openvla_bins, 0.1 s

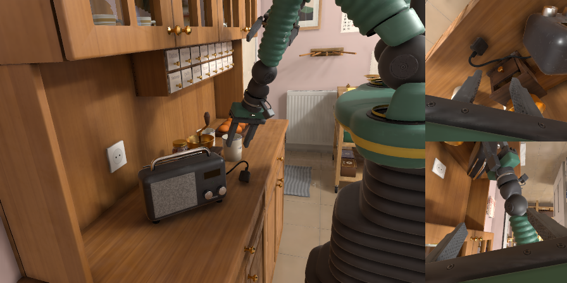R 173 -321 957, -49 73 -48, 87 37 -32, 110. L 84 4 999, -24 77 59, -94 -4 -33, 52. Base. Camera 1353, -6 -94 -33

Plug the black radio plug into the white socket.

128 128 128 128 128 128 255 132 137 135 128 149 128 121 128 128 128
